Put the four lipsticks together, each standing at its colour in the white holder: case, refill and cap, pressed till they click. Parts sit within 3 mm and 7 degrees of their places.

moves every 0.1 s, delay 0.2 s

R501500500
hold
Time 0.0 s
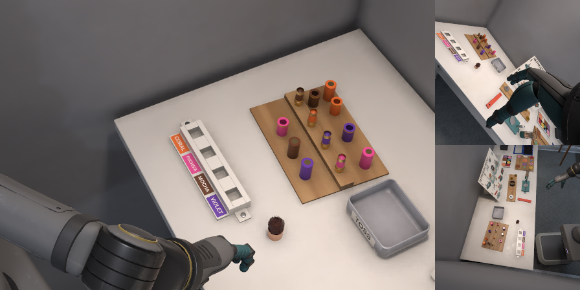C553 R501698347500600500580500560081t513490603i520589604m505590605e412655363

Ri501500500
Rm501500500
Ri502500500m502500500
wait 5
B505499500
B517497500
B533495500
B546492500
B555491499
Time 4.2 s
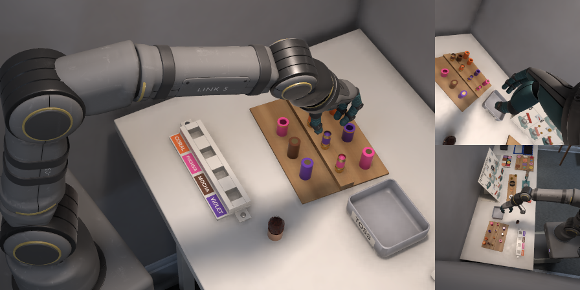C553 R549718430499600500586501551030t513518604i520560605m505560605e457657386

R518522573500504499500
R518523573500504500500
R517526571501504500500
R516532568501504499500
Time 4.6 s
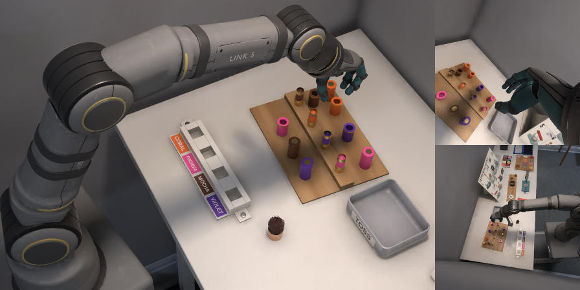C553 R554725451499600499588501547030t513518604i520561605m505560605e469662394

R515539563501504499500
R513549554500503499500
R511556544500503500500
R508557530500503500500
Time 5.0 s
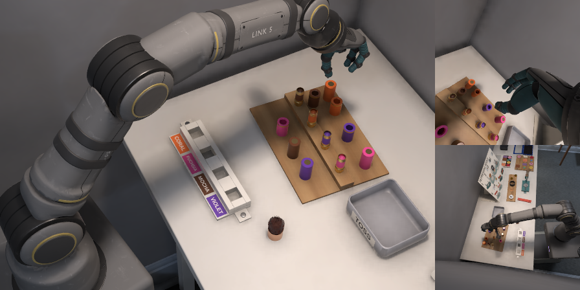C553 R559735471499600500590501544030t513518604i520561605m505561605e478672407

R506554520
R503543510
R502533505500501499500
R501520501
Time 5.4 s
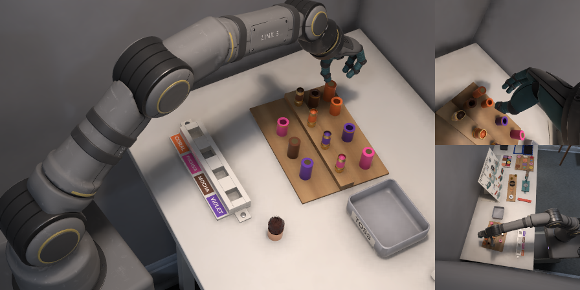C553 R561752479499600500591501542030t513518604i520561605m505561605e483682415

hold
hold
hold
hold
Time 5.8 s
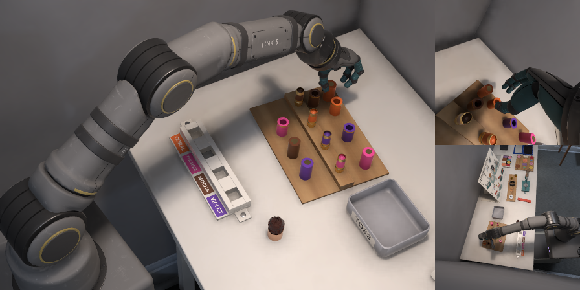C553 R561757480500600500591500541030t513518604i520561605m505560605e483684417

hold
hold
hold
R500499499
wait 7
R500505499
R500512499
R500519500
R500522500
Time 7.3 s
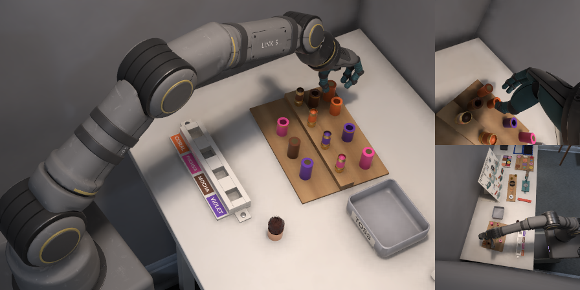C553 R561757480500600500591500541030t513518604i520561605m505560605e483684417

R500520500
R500517500t500503500i500497500m500497500
R500512500t500505500i500495500m500495500
R500508500i500495500m500495500
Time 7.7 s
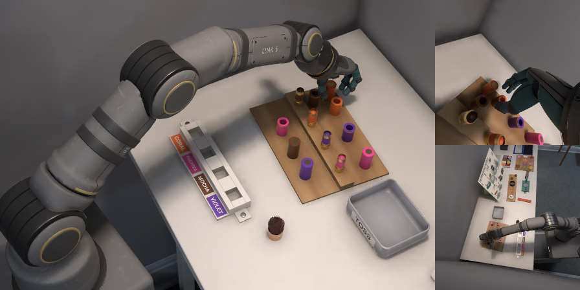C553 R561764480500600500591500541029t513518604i520560605m505560605e484687418

Rt500505500i500494500m500495500
R500502499t500504500i500494500m500495500
Rt500504500i500494500m500495500
Rt500504500i500494500m500495500
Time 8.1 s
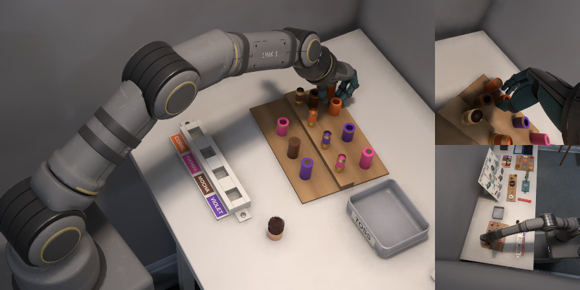C553 R561766480500600499591500541019t513524605i520554606m505555605e484687419

Rt500504500i500494500m500495500
R500498500t500505500i500494500m500494500
R500491500t500505500i500494500m500494500
R499482500t500505500m500494500
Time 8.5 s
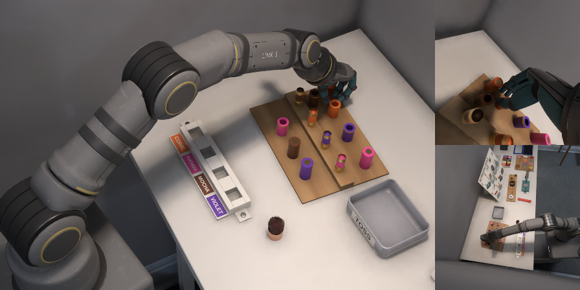C553 R561766480500600499591500541008t513528605i520547606m505549606e484687419

R494469498t500505500
R486460496t500505500i500498499
R472457492t500502499i500497499m500498499
R458462489t500506498i499496499m500496498
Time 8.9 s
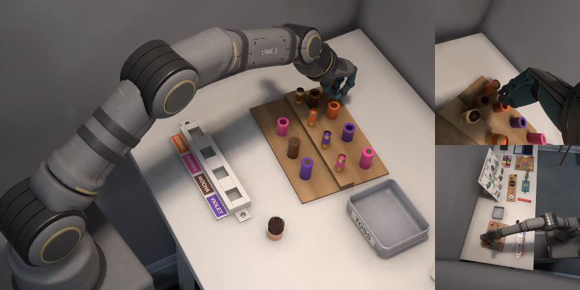C553 R560760479500600500591500541000t513534605i520543606m505543606e482684417

R445473486t501510496i498494498m500494497
R436485484t501511496
R431494482t500507498i499497499m499497499e456464480
R429500482t500503499i500499499m499499499
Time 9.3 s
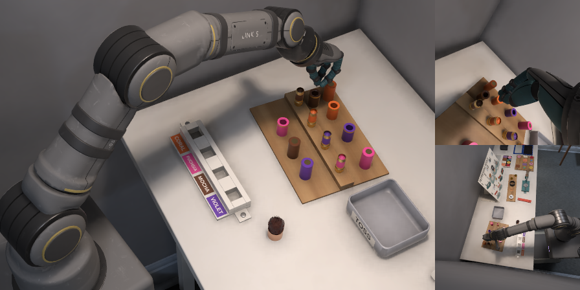C553 R548750477501600500591500541000t513535604i520541605m506541605e471671413

R428503481
R428504481500500501500t500503499m500499499
R427505482
R428506482
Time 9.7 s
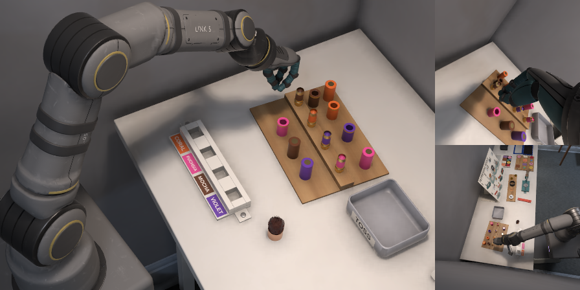C553 R524750471501600500591499541000t512534604i520540605m505541605e458662406

R432509483
R437512484
R448518486i500501500
R459523489
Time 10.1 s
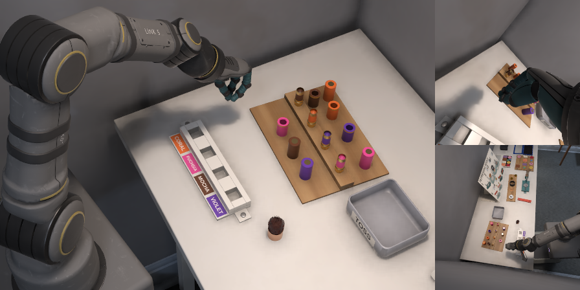C553 R506752467500600500591500541000t512534605i520540605m505541605e449658399

R474524493
R485522496
R493515498t500503499
hold
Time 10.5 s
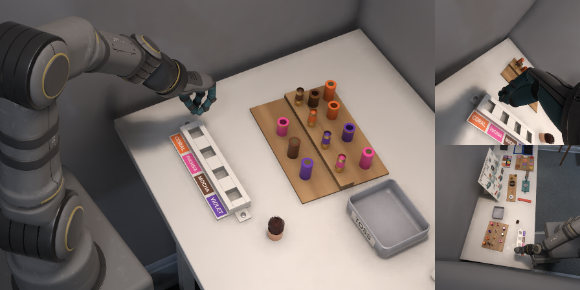C553 R493758463500600500591500541000t512534605i520540605m505541605e447657399

hold
hold
hold
R501500500
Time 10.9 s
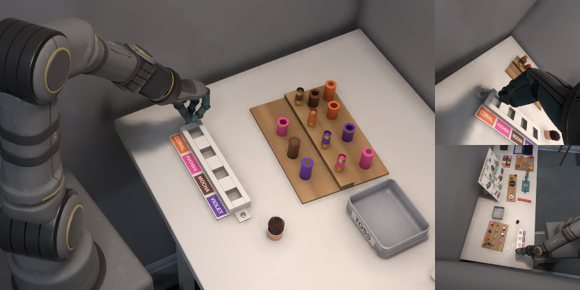C553 R492761463500600500591500541000t512534605i520540605m505541605e447658400

hold
Rt500503498
R502500500
R502500501
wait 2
R501500500
hold
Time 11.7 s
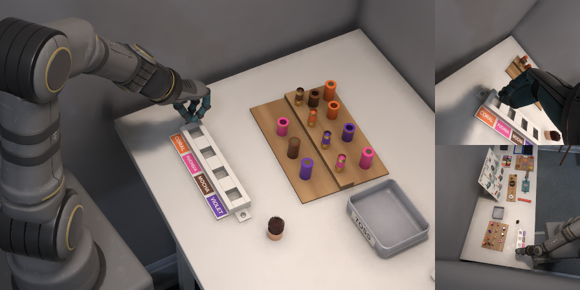C553 R492761463500600500591500541000t512533604i519540605m505541605e447658400

hold
R506493500t500502500i501503501m500501500
R514486502t500494501i502511502m500509501
R531483505t500486501i502519501m501517501
R548484508500501500500t500484500i502520500m500518500
R562488510t500488500i500515499m500513500
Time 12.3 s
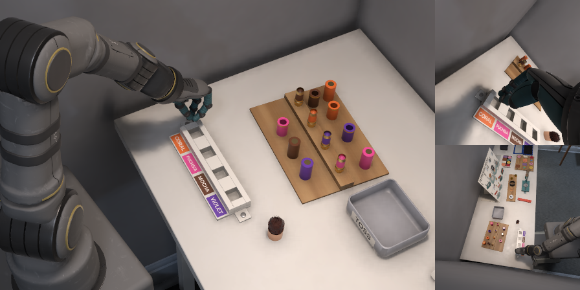C553 R494759464500600500591500541000t512531604i520544606m505545605e448658399

R572491511i499508499
R577493512501501500500t501498500
R580494512501501499500
R580495513
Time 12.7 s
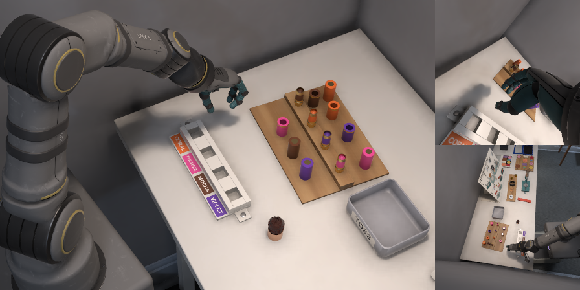C553 R515755467499600500592501540031t512518604i520561606m505561605e454660405

R580496513i500499500
R579497512
R576498511
R568501510
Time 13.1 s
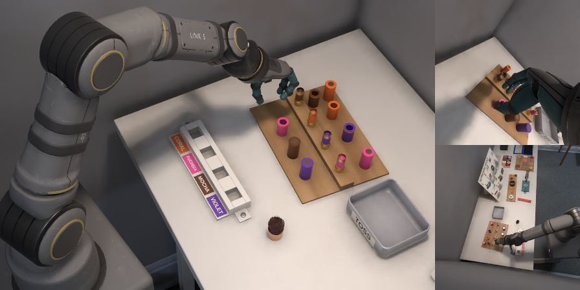C553 R535754471500600500592500539031t513517604i520561606m505561605e468667410

R559504509
R543508506
R529510504
R516509502
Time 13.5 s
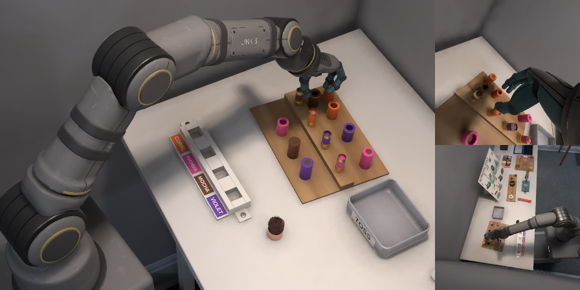C553 R556754474500600500592500539031t513517604i520560606m505561605e480678413

R507506501500500500500
hold
hold
hold
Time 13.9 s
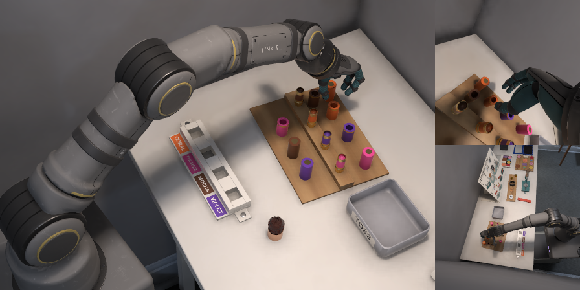C553 R561757475500600500592500539031t513517604i520560606m505561605e483681414

hold
hold
hold
R500499499
R499499499
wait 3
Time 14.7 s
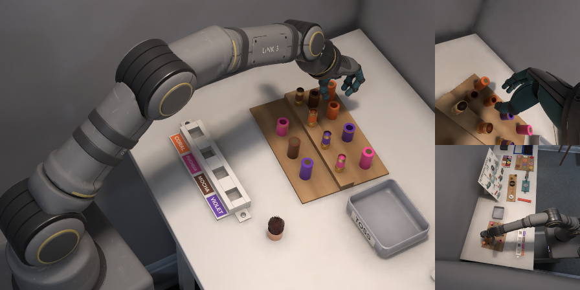C553 R561757475500600500592500539031t513517604i520560606m505561605e483681414

hold
R501506500
R501513500
R500520500
R500524500
R500523500
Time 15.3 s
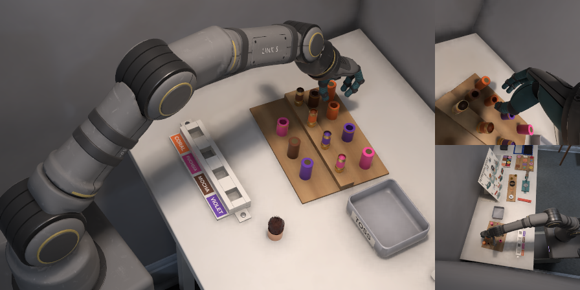C553 R561760475500600500592500539031t513517604i520560606m505561605e484682414

R500520499t500503500i500496500m500497500
R500514499t500505500i500494500m500495500
R500509499i500494500
Rt500504500i500494500m500495500
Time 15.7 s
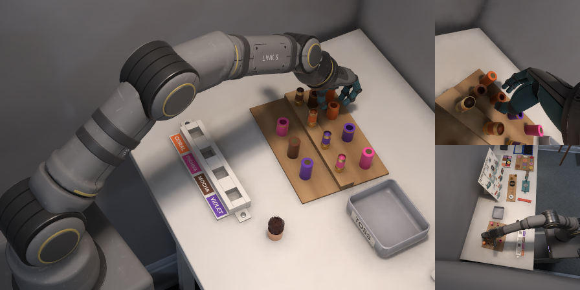C553 R561766475500600500592500539028t513519604i520559606m505560605e484684416

Rt500504500i500494500m500495500
Rt500504500i500494500m500495500
Rt500499500i500498499m500495500
Rt500502499i499497499m500499499
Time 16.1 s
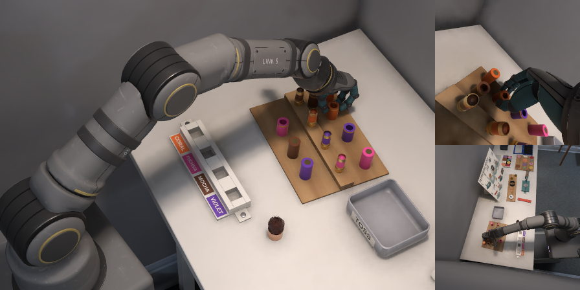C553 R561767475500600500592500539018t513523605i521552606m505554605e485685416

R500499500t500507498i499496498m500498498
R500491500t501512497i499495499m500498498
R498480499t501513497m500496499
R492465498t501511497i499494498
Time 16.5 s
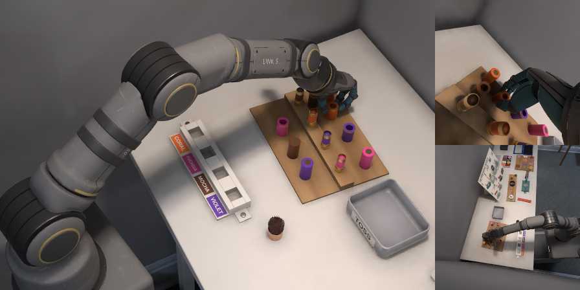C553 R561767475500600500592500539016t513523604i520550605m505552605e485685416

R482455496
R465456492m499495498
R449463489
R435477486
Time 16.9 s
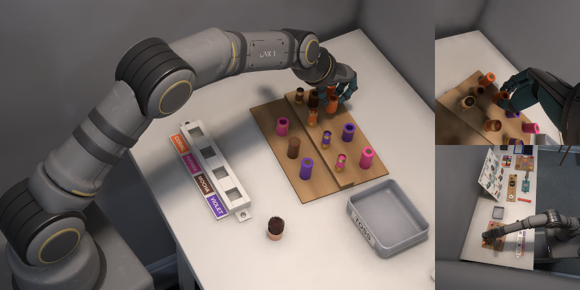C553 R558758474500600500592500539015t512524604i521551605m506553605e480678413

R427489484
R423498483
R421503482
R420505482
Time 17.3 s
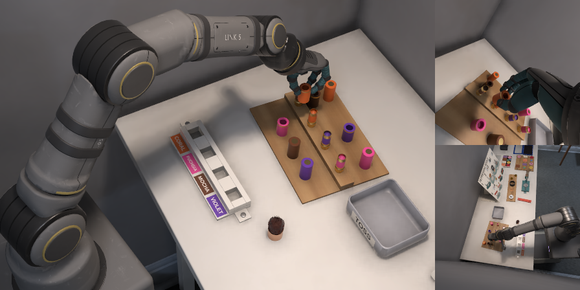C553 R539751471500600500592499539015t512524604i521550605m505552605e465665408

R421506483
R423508483
R428512484
R438518486
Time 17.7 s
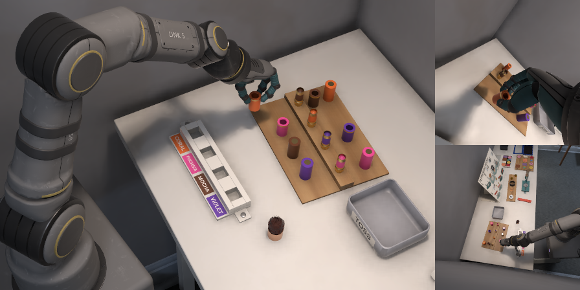C553 R516752466500600500592499539015t512524604i521550605m505552605e452659402

R450523489
R467525493
R481524496t502510497
R492517498
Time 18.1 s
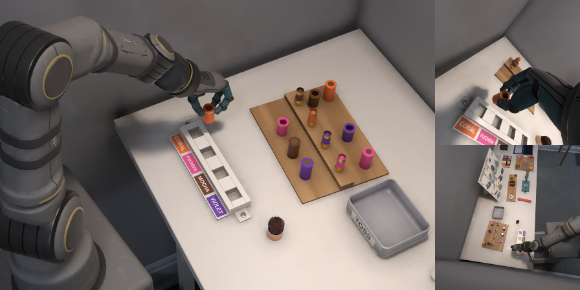C553 R496758462500600500592500539015t512524604i521550605m505552605e447657398

hold
R500504499
hold
hold
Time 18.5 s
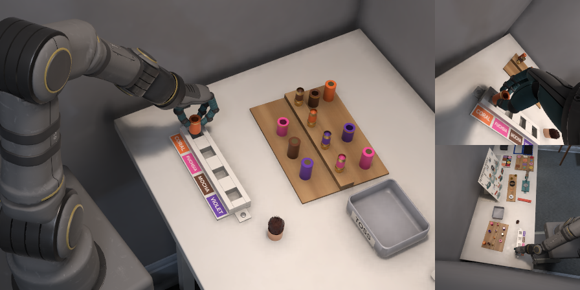C553 R494762461500600500592500539015t513524604i521551605m505552605e447658400

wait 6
R501500500
hold
hold
hold
hold
R502501500
R503503501
R504504501
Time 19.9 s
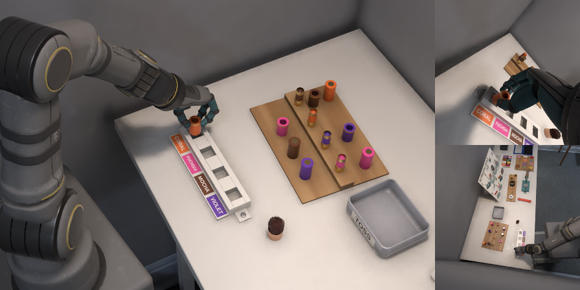C553 R494762461500600500592500539015t513524604i521551605m505552605e447658401

R503504501e505502503
R502505500
R501505500
R500506500
